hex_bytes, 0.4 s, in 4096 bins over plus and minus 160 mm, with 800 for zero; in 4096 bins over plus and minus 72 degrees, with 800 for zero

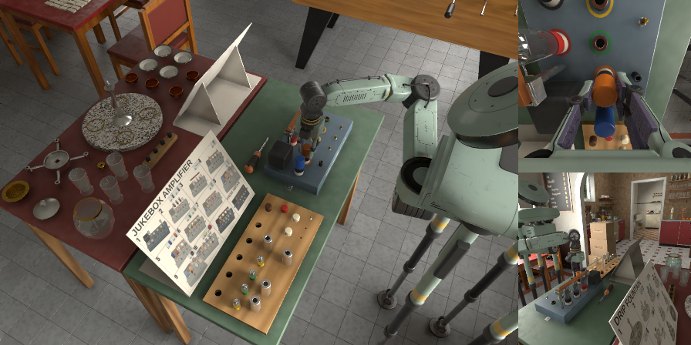R 146 1093 935, 0 100 0, 89 0 -46, 31. Base. Camera 1189, -1 79 61, 100 2 0

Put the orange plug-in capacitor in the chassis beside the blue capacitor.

7F88047F1804802801A40800800800
